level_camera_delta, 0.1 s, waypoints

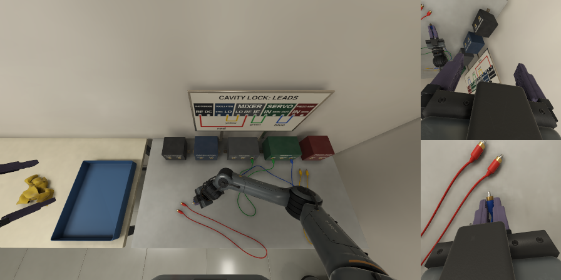R -75 836 34, -42 89 -19, -41 0 91, 12. L -430 362 55, 28 79 54, -40 -42 82, 94. Base. Head 0 64. Camera 871, 0 90 44, 100 0 0

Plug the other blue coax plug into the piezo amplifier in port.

R574458519499527500488 L500501500 B500500500 E504499
